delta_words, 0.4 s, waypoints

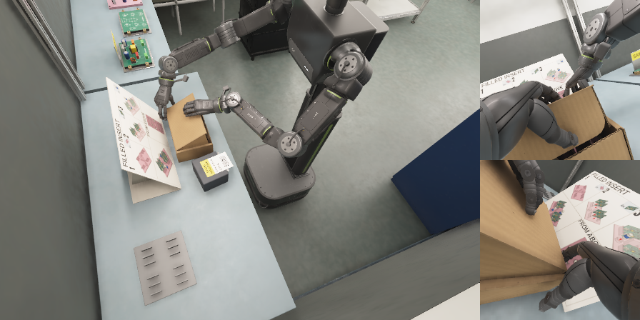R -263 910 779, 6 99 -9, -33 -6 -94, 79, tips 13 -6 105, 20 87 105, 5 85 106, -8 34 56, -18 32 50. L -148 859 751, -56 79 26, 82 49 29, 61, tips 12 -1 104, 17 -73 105, 4 -75 105, -10 -77 102, -24 -76 91. Base. Camera 1839, 6 86 51, 100 -7 0

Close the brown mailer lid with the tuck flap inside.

R right 0 tipaway 0 close 1t500500500i500497500m500500500r500500500l500500500 L right 3 down 11 away 1 tipright 2 close 17t500490500i500500500m499503500r499504501l500500499 B500500500
